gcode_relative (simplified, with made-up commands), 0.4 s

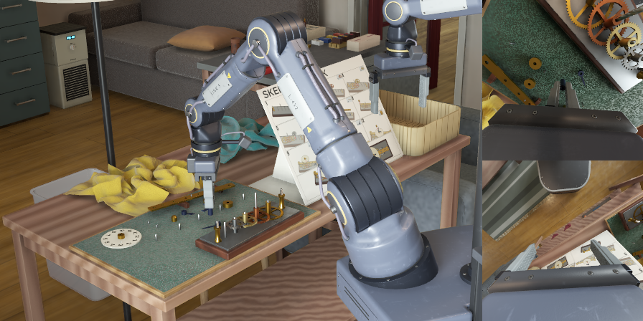R 444 -42 1048, 0 0 -100, 0 100 0, 110. L 498 403 854, 0 0 -100, -94 35 0, 11. Base. Camera -1151 777 1632, 89 -25 -37, -28 -96 -4

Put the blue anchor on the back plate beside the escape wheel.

T2 G91 G1 X-21.5 Y0.9 Z31.3 A-0.1 B0.4 C-19.6 S0.1
